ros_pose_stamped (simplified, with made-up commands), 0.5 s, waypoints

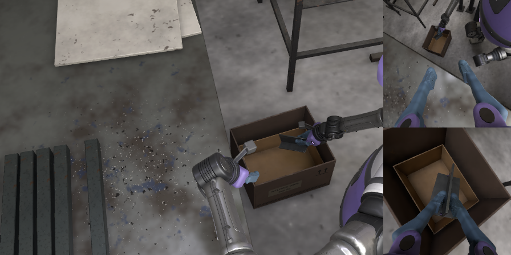R 490 -285 254, 57 10 -82, 16 -99 0, 4. L 400 245 882, 0 -57 -82, -100 0 0, 49. Camera 18 786 2093, 40 -39 -83, -79 -61 -9
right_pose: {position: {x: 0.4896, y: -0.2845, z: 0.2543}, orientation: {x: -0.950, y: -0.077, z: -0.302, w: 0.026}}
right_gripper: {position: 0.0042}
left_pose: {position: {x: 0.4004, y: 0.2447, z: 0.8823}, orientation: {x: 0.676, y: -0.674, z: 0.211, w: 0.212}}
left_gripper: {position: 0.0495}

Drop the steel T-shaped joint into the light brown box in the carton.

right_pose: {position: {x: 0.4915, y: -0.2834, z: 0.2286}, orientation: {x: -0.950, y: -0.075, z: -0.303, w: 0.025}}
right_gripper: {position: 0.0001}
